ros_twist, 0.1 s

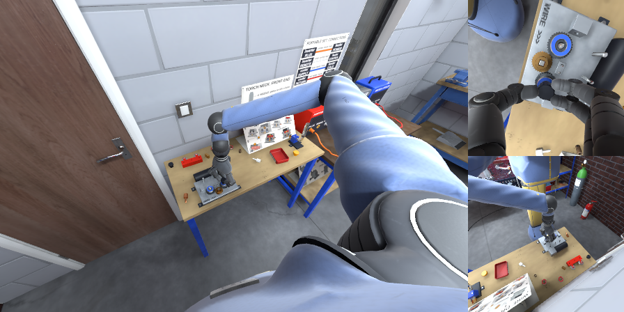R 633 -227 74, 0 0 -100, 95 31 0, 20, tips 0 -24 158, 15 18 160, -15 19 160. Base. Camera 128 -43 819, 62 -30 -72, -44 -90 0

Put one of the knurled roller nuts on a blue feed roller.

twist: {linear: {x: 0.000, y: 0.000, z: 0.000}, angular: {x: -0.02, y: 0.01, z: -0.51}}
gripper: {position: 0.022}
thumb: {thumb_x: 0.000, thumb_y: -0.011, thumb_z: 0.001}
index: {index_x: 0.000, index_y: 0.021, index_z: -0.009}
middle: {middle_x: 0.000, middle_y: 0.021, middle_z: -0.009}
cmd_vel: {linear: {x: 0.000, y: 0.000}, angular: {z: 0.00}}
